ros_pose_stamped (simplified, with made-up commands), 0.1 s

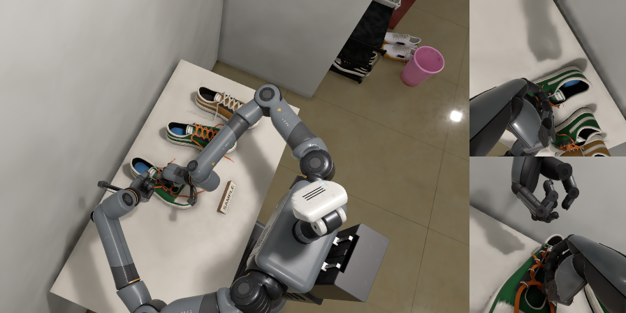R 528 -3 77, 25 15 -96, 97 3 25, 0, tips 16 39 107, 24 50 108, 6 44 68, -13 41 61. L 574 33 179, 9 -95 -30, 14 -29 95, 3, tips 17 -32 107, 25 -61 109, 6 -44 74, -13 -40 67. Base. Camera 238 274 1452, 8 -35 -93, -86 -50 11
right_pose: {position: {x: 0.5284, y: -0.0029, z: 0.0766}, orientation: {x: 0.681, y: 0.717, z: 0.141, w: 0.037}}
right_gripper: {position: 0.0000}
right_thumb: {thumb_x: 0.0164, thumb_y: 0.0393, thumb_z: 0.1068}
right_index: {index_x: 0.0242, index_y: 0.0502, index_z: 0.1084}
right_middle: {middle_x: 0.0056, middle_y: 0.0439, middle_z: 0.0683}
right_ring: {ring_x: -0.0133, ring_y: 0.0414, ring_z: 0.0608}
left_pose: {position: {x: 0.5737, y: 0.0332, z: 0.1793}, orientation: {x: 0.803, y: 0.083, z: -0.005, w: 0.590}}
left_gripper: {position: 0.0034}
left_thumb: {thumb_x: 0.0167, thumb_y: -0.0323, thumb_z: 0.1072}
left_index: {index_x: 0.0252, index_y: -0.0606, index_z: 0.1092}
left_middle: {middle_x: 0.0056, middle_y: -0.0438, middle_z: 0.0744}
left_ring: {ring_x: -0.0131, ring_y: -0.0400, ring_z: 0.0667}
base: {forward: 0.0000, left: 0.0000, turn_left: 0.000}

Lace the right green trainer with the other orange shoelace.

right_pose: {position: {x: 0.5359, y: -0.0047, z: 0.0784}, orientation: {x: 0.682, y: 0.717, z: 0.141, w: 0.037}}
right_thumb: {thumb_x: 0.0174, thumb_y: 0.0432, thumb_z: 0.1049}
right_index: {index_x: 0.0232, index_y: 0.0454, index_z: 0.1055}
right_middle: {middle_x: 0.0056, middle_y: 0.0439, middle_z: 0.0653}
right_ring: {ring_x: -0.0133, ring_y: 0.0424, ring_z: 0.0578}
left_pose: {position: {x: 0.5705, y: 0.0362, z: 0.1720}, orientation: {x: 0.809, y: 0.190, z: -0.032, w: 0.555}}
left_gripper: {position: 0.0031}
left_thumb: {thumb_x: 0.0168, thumb_y: -0.0324, thumb_z: 0.1072}
left_index: {index_x: 0.0253, index_y: -0.0599, index_z: 0.1085}
left_middle: {middle_x: 0.0056, middle_y: -0.0439, middle_z: 0.0741}
left_ring: {ring_x: -0.0133, ring_y: -0.0400, ring_z: 0.0669}
